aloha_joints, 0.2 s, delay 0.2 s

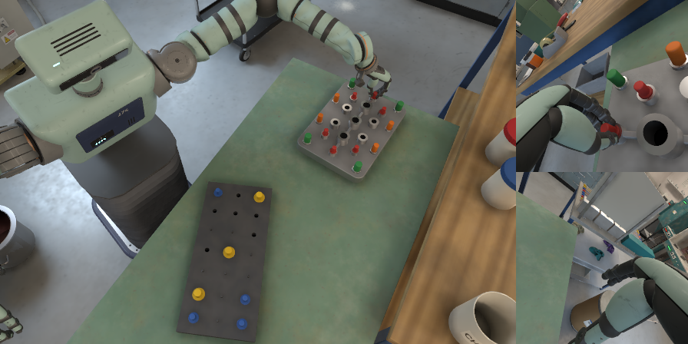R joints 155 95 -93 103 -123 116 -169, 507 -326 334, 0 0 -100, 98 -21 0, 81, tips 13 -10 103, 18 89 104, 3 90 105. L joints 72 110 -69 79 97 -62 72, 513 683 59, 1 1 -100, -58 -82 -1, 4, tips 13 -30 105, 21 -48 105, 5 -47 104. Torso joints 101. Base. Camera 845 -125 908, -37 35 -86, 68 74 1
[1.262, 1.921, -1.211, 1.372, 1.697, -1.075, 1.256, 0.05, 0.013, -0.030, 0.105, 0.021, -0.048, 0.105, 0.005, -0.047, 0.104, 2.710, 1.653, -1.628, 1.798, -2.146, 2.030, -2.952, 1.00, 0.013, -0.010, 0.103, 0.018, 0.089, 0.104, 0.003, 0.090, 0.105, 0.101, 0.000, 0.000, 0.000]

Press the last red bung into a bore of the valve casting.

[1.269, 1.928, -1.200, 1.376, 1.715, -1.100, 1.251, 0.10, 0.013, -0.028, 0.105, 0.021, -0.049, 0.105, 0.005, -0.049, 0.105, 2.715, 1.654, -1.628, 1.798, -2.148, 2.035, -2.955, 1.00, 0.013, -0.010, 0.103, 0.018, 0.089, 0.104, 0.003, 0.090, 0.105, 0.100, 0.000, 0.000, 0.000]
